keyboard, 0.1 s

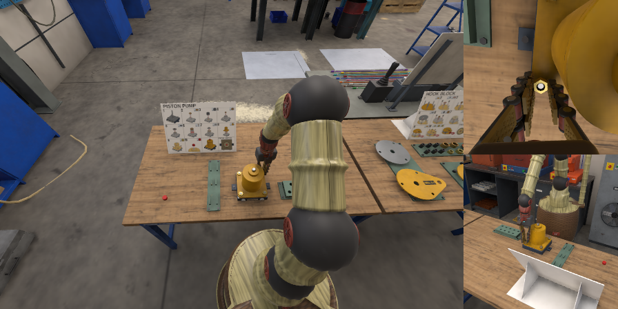R 161 827 530, 0 100 0, -98 0 -20, 18. Base. Camera 1737, 0 79 61, 100 0 0

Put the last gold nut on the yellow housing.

> z15
